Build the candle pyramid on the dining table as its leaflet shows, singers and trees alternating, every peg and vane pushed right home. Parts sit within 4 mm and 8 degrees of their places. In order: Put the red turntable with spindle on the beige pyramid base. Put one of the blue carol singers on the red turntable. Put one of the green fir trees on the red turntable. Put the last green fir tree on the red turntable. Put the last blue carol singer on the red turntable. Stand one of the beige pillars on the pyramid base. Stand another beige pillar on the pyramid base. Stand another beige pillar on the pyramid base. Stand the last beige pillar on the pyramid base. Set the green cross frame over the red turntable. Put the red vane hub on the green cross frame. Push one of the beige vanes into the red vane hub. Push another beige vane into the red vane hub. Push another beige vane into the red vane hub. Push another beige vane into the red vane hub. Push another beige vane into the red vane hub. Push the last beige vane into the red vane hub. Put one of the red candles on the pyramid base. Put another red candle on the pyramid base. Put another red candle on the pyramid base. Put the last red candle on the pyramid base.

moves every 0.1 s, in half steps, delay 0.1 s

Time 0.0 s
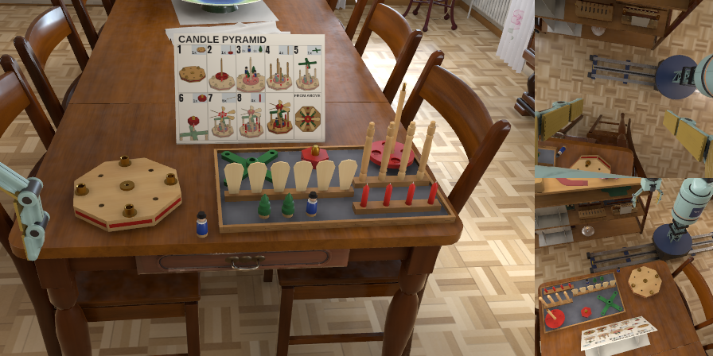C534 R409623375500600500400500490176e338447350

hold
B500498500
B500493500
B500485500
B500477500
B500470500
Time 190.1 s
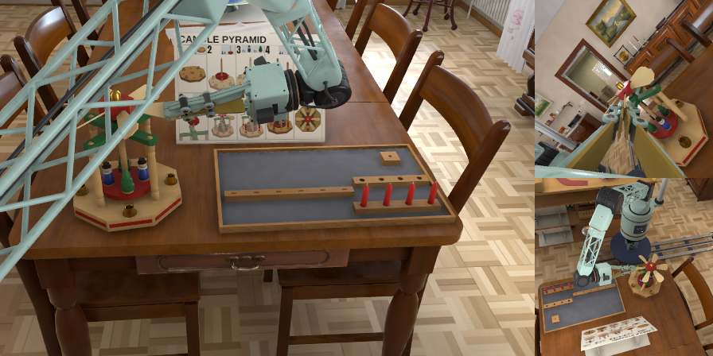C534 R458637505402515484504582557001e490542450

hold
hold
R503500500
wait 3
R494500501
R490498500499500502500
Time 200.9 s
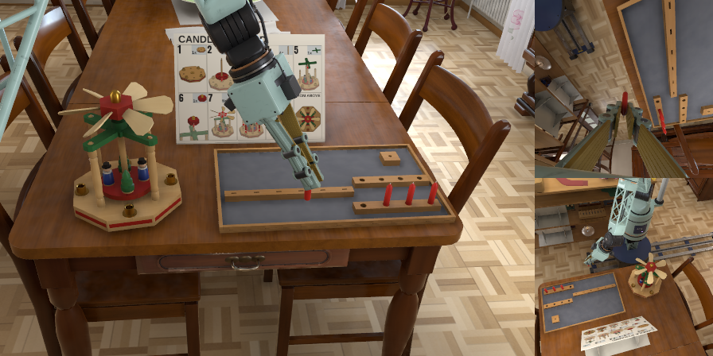C534 R524653469549586485534497594012e446486416

R370490451495498503500
R367494456496498505500
R365496461496498505500
R364498466
R363504473495498506500
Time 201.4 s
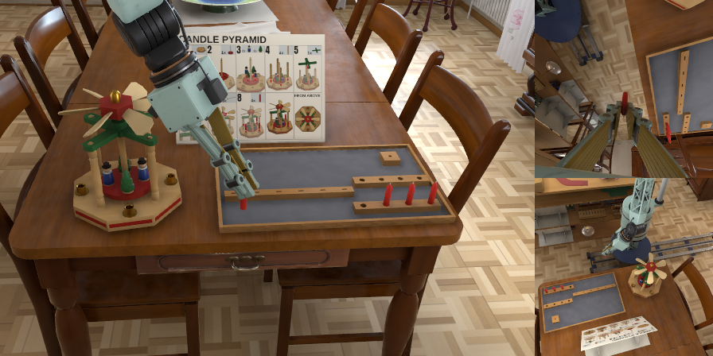C534 R490650457550585487530497595012e426477407

R365506480
R363508489498498506500
R364510494498498506500
R368512502
R369516508497500508500
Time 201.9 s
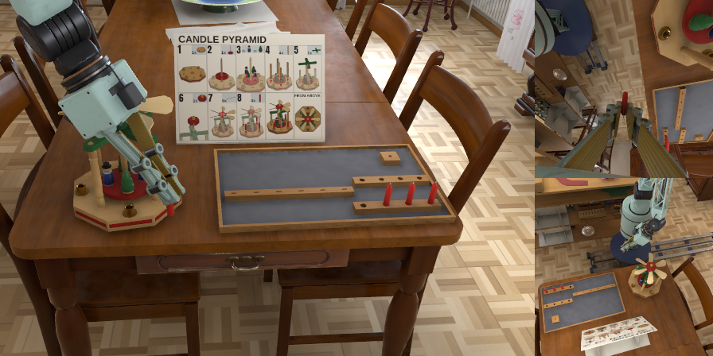C534 R459651452551585488527497596012e411475406

R367518520497500508500
R365518528
R366520540
R369524549
R378526564
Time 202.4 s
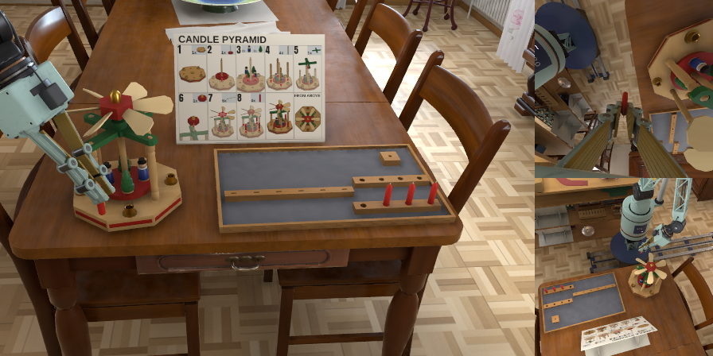C534 R421655458551585488526499597012e388480414

R388526577
R403528597
R422528611
R460526619
R496524617
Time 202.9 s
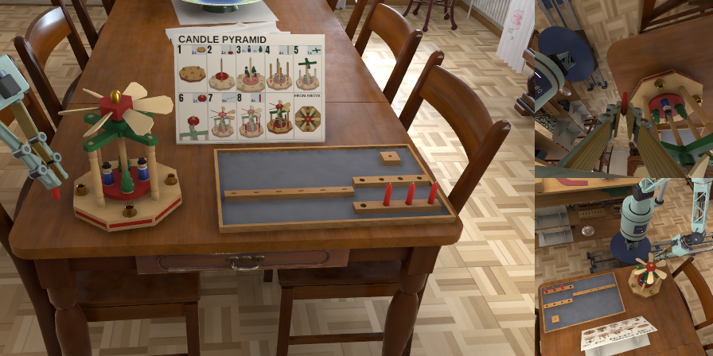C534 R397661478550585486527501596012e376490427

R527522598
R541522574
R538522543
R524522521
R509516507
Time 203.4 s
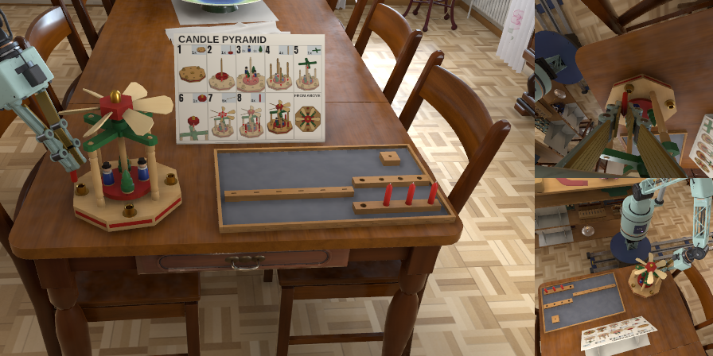C534 R402667500548587485527501596012e379501442

hold
hold
hold
R502504501
R502510501
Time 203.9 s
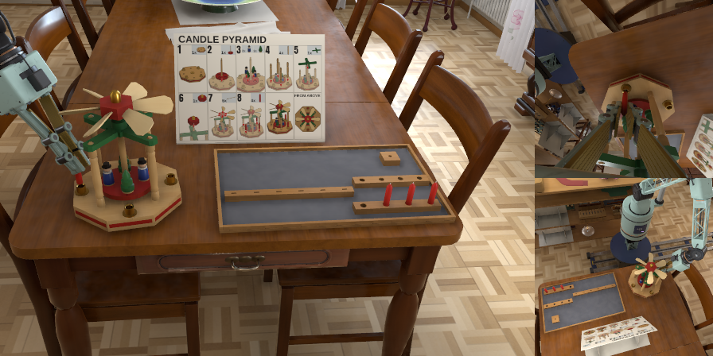C534 R403668500549586487526500597012e379501442

R500516503501500498500
R499520502
R500522500
R500524500
R500520500
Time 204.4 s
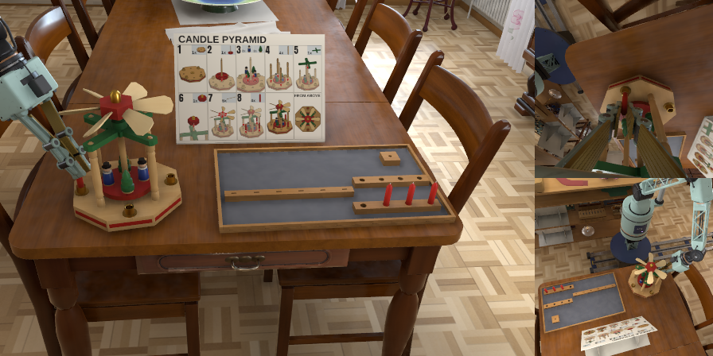C534 R403672500550586487526500596012e378503444

R500512500
R500506500
hold
hold
R500504500500500500517
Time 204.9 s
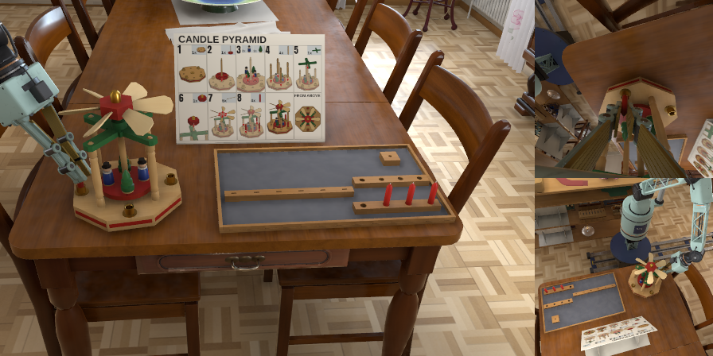C534 R403674500549586487526499596012e378505446

R500502500
hold
hold
hold
hold
